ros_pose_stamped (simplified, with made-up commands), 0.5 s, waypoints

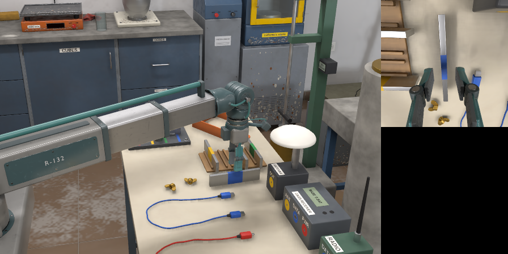R 751 262 72, 0 0 -100, 6 -100 0, 34. Base. Camera 341 -971 804, 19 88 -43, 98 -21 0
pose: {position: {x: 0.7511, y: 0.2617, z: 0.0717}, orientation: {x: -1.000, y: -0.028, z: -0.001, w: 0.002}}
gripper: {position: 0.0345}
base: {forward: 0.0000, left: 0.0000, turn_left: 0.000}

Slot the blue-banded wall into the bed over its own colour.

pose: {position: {x: 0.7518, y: 0.2621, z: 0.0332}, orientation: {x: -1.000, y: -0.028, z: -0.002, w: 0.002}}
base: {forward: 0.0000, left: 0.0006, turn_left: 0.000}
